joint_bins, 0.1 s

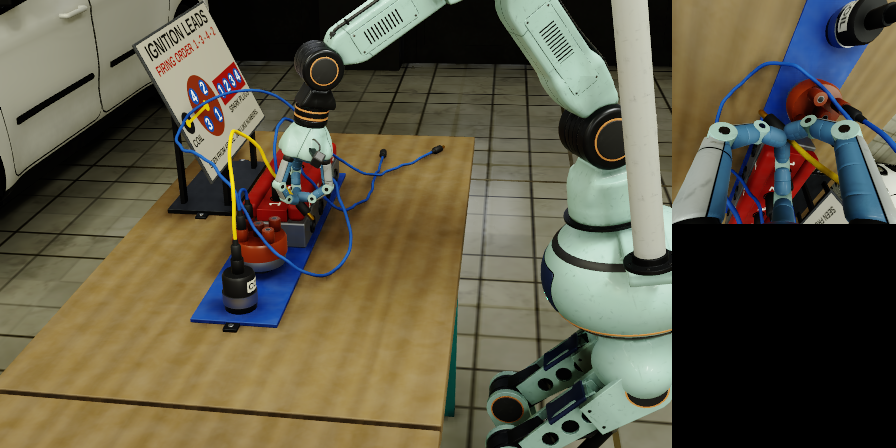R joints -22 18 93 -6 48 31, 499 202 136, 19 6 -98, 98 -11 18, 2, tips 0 -6 128, 10 3 133, -10 3 133. Torso joints 211. Base. Camera 155 1640 770, 17 -89 -42, -98 -17 -3

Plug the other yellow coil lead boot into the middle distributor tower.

123 123 136 104 114 150 0 128 128 128 128 128 128 128 128 128 128 128 128 128
